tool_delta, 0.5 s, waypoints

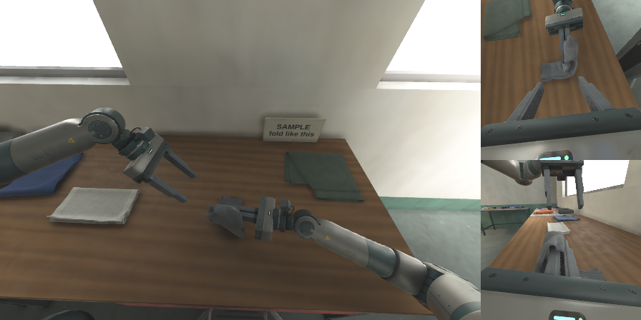R -60 532 285, -97 8 21, 22 16 96, 4. L -163 451 322, 57 82 -7, -12 0 -99, 80. Base. Head 2 46. Camera 1446, 0 72 69, 100 0 0

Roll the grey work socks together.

R500498504501500547496 L500500500 B500500500 E501500
